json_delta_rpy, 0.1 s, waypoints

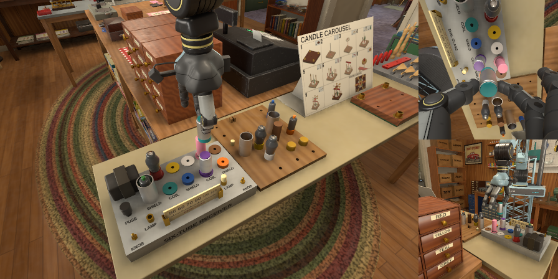R 674 -108 218, 1 -2 -100, 77 -64 2, 27, tips 0 -26 174, 30 95 176, 0 24 177, -30 95 176. Camera 398 239 560, 44 -59 -68, -82 -58 -3

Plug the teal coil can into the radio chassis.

{"arm": {"position": {"x": 14.9, "y": 52.5, "z": -7.3}, "rotation": {"roll": 0.3, "pitch": -0.5, "yaw": -8.5}, "grip": 0.08, "thumb": {"thumb_x": 0.0, "thumb_y": 35.1, "thumb_z": -16.8}, "index": {"index_x": 0.0, "index_y": -0.1, "index_z": 0.1}, "middle": {"middle_x": 0.0, "middle_y": -51.3, "middle_z": -30.0}, "ring": {"ring_x": 0.0, "ring_y": 0.9, "ring_z": -0.3}}}
